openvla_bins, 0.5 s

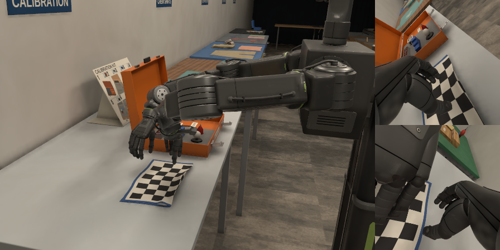R -142 95 1258, -4 95 32, -48 27 -84, 46, tips 12 10 105, 18 69 105, 3 69 105, -11 69 102, -23 71 92. L -37 107 1235, -3 95 33, -15 32 -94, 46, tips 12 -10 105, 18 -69 105, 3 -69 105, -11 -69 102, -23 -71 91. Base. Camera 1402, 4 -95 -32

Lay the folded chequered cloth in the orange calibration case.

121 176 147 125 128 128 146 128 128 128 128 128 128 128 128 128 128 128 128 128 128 128 123 175 151 131 128 129 145 128 128 128 128 128 128 128 128 128 128 128 128 128 128 128 128 128 128
